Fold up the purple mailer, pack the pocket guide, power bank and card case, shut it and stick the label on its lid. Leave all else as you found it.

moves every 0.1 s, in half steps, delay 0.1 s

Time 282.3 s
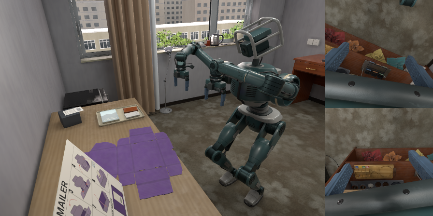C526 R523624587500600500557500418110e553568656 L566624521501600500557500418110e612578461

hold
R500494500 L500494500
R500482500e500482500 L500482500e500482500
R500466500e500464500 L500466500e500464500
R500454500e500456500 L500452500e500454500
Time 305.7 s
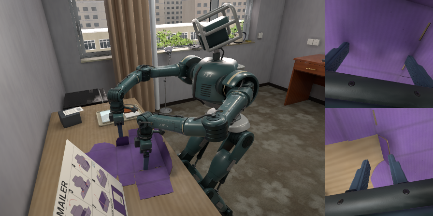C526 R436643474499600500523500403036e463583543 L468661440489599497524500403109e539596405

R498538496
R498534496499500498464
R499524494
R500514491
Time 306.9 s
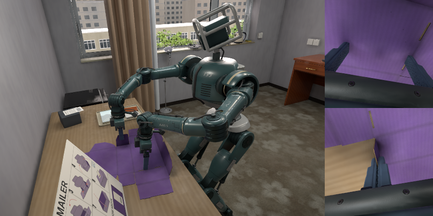C526 R437650472499600498523498403001e464587543 L468661441489599497524500403109e539595405

R532486511497500521500
R537488511496500520500
R541494511497500517500e496472522
R543502510497498517500
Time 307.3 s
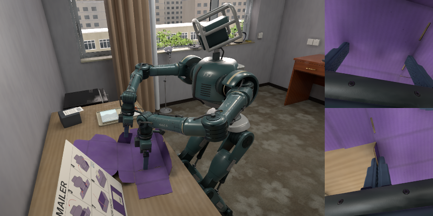C526 R443647475480598494522499403002e461582551 L469661441490599497522500402109e539595405

R543508510497498517500
R543516510497498517500
R543524510497498517500
R538532508497498517500
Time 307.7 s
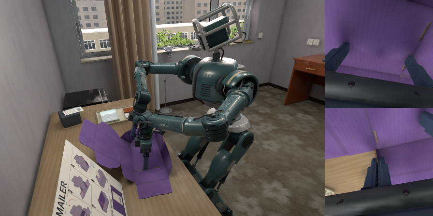C526 R450648476463592491523499403002e461578553 L469661441489599497522500402109e539596405

R533538508496498515500
R528542506498500514500e504508482
R518542504499500507500
R507540501
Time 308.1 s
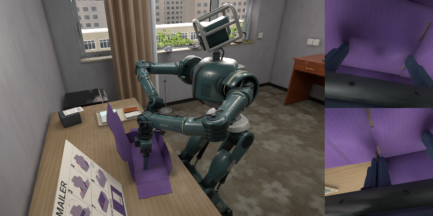C526 R457653478449585488523500403002e462578550 L469661441489599497522500402109e539596405

R503538501
R497538499
R495532498
hold
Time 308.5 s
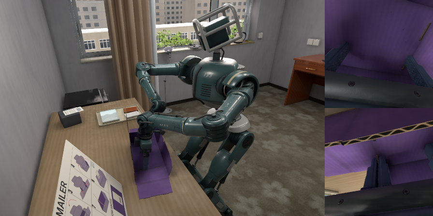C526 R458657478449585488523500403002e462581549 L468661441489599497522500402109e539596405

hold
R493522499501500497490 L505500488501498497460
R493528499 L512474474504496500460
R493534499 L522466442520486508460
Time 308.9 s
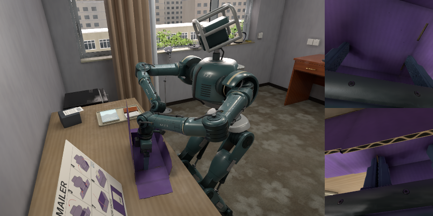C526 R458658478449585488523500403002e462581549 L469660440490599497523500403105e539596405

R494538501 L533476419535474516460
R494540501501500497500 L537488405544468520460e625510450
L535490404548466520460e621508464
L522494402548466520460e599514479
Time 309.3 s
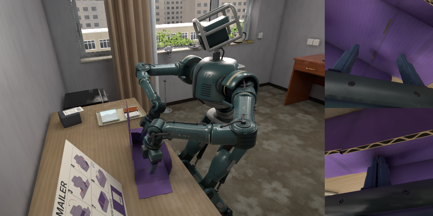C526 R458658478449585488523500403001e462581549 L477654422476595520540529413069e560596395

L505500399548466520460e567520491
L476506407548466520460
L447512421544468520460
L418516445529478512462
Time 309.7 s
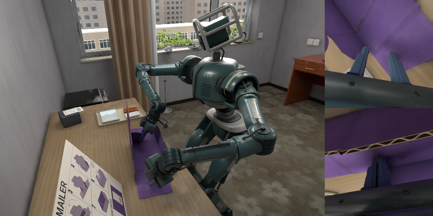C526 R458658478449585488523500403001e462581549 L475654402454577544552563442033e574600392

L405516472513490504500
L416516515
L439516548
L464514565e485500505
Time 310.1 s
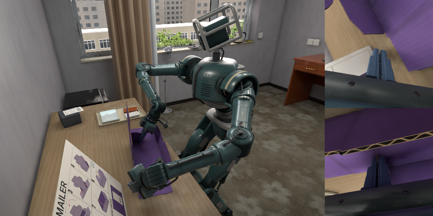C526 R458658478449585488523500403001e462581549 L458656400447570548553571453000e558606397

L485512568e507496496
L524508544e539494485
L559508520500500500500e571492477
L568506524
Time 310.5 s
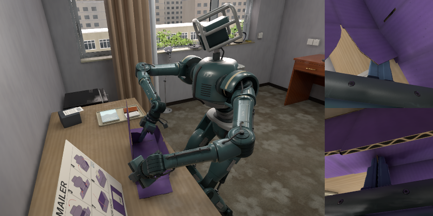C526 R458658478449585488523500403001e462581549 L460658411447571547553570453000e560606396

L557506543
L533504562
L512506572
L482504572
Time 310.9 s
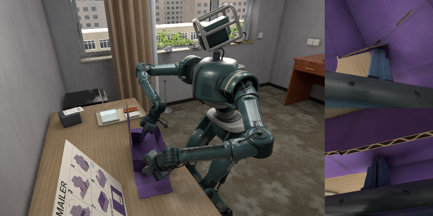C526 R458658478449585488523500403001e462581549 L471658421447571546553571453000e574604393

L463506577
L454506564
L467502523e470500506
L482502505e486496503
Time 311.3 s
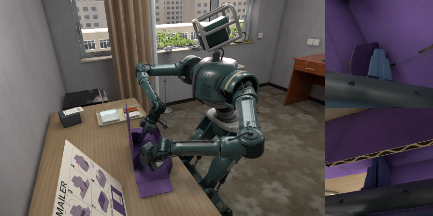C526 R458658478448585488522500403001e462582549 L465658434447571547553570452000e567605394

Le494498501
hold
hold
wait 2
L496506496
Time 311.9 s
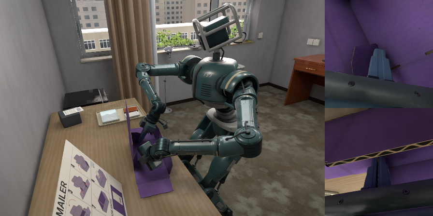C526 R458658478448585488522500403001e462582549 L464658435447571547553571452000e565605394

L495508494
hold
hold
L538496495
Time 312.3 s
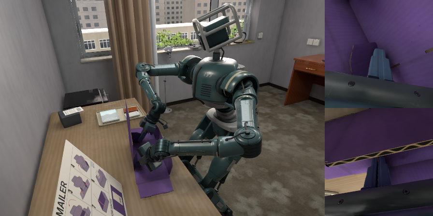C526 R458658478448585488522500403001e462582549 L464658434447571547553571452000e565605395

L577490484498502496500
L579492456483516484500
L562498428469530469500
L553502410463538471500
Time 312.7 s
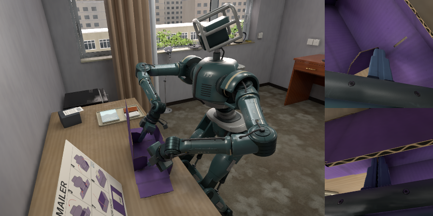C526 R458658478448585488522500403001e462582549 L478656427457579544553562442000e575601392

L552504404464542482500e503476496
L562506410465544488500e518478495
L574508429467544492500e540482495
L588510471472538498500e565482496
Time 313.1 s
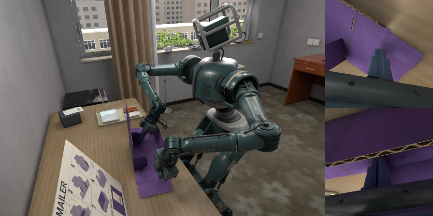C526 R458658478448585488522500403001e462582549 L491656408478593530536537414000e576596391

L591510512481532503500
L573512546493518508500
L545514567504506512500
L509512572508502512500
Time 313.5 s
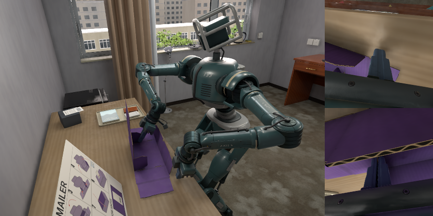C526 R458658478448585488522500403001e462582549 L509658412478595524518528406000e593593391

L478510563509502509500
L457506526507502505500
L446502487
L441502472
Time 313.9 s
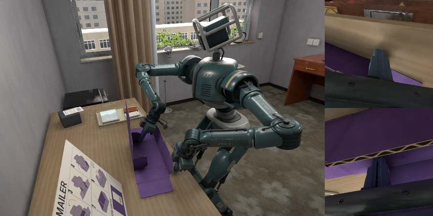C526 R458658478448585488522500403001e462582549 L504659422473592529514534407000e593594391

L437502478501500497500
L430502495502500490500e418504501
L426504513504500482500
L434504538505500475500
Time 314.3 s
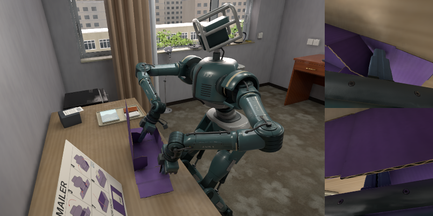C526 R458658478448585488522500402001e462582549 L490659419478593530516534407000e579596391

L449504559505500475500
L476502573503498483500
L501504573503498492500
L518504558
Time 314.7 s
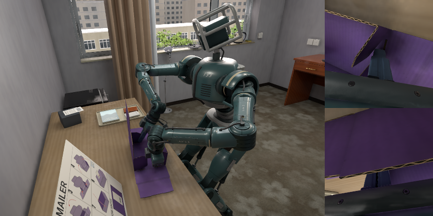C526 R458658478448585488522500403001e462582549 L483659433492594533521534408000e560598395

L522504536
L514504515
L504504504
hold
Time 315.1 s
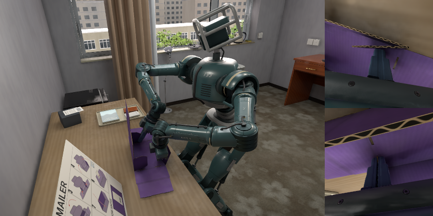C526 R458658478448585488522500403001e462582549 L487659440492594533522534409000e561598395

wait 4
L497502499
hold
hold
hold
L494464492493500504538e504476496
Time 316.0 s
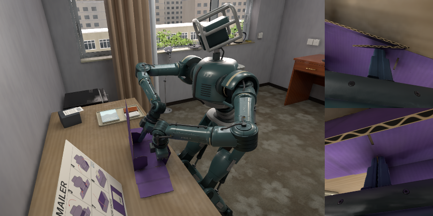C526 R458658478448585488522500403001e462582549 L487659440492594533522534409000e561598394

L492426484484500508540e504454494
L496414475466496517540e518452491
L502426468452494529538e527456491
L503452461451492540500
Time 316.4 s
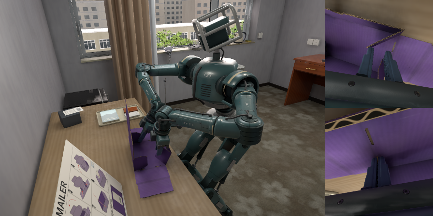C526 R458658478448585488522500403001e462582549 L487644436481597515520519404025e563591393

L503486456458490546500
L493528468470492551500
L481558485481498552500
L471566492490502538500
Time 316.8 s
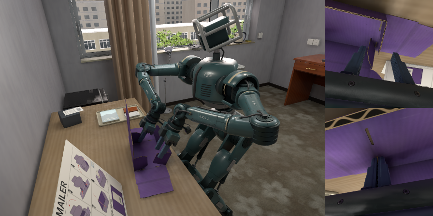C526 R458658478448585488522500403001e462582549 L486644429447584487524500403050e574590391

L462558490495502521500
L452542489498500510500
L448526486499500503472
L447518484
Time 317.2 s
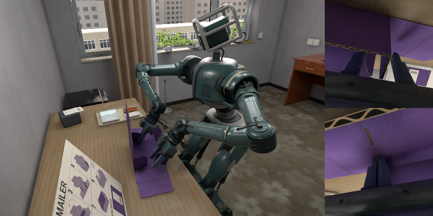C526 R458658478448585488522500403001e462582549 L478654428435574485523500403050e574598392

L450518485e463504507
L457524481e470502506
L465530480500498500469
L482530482
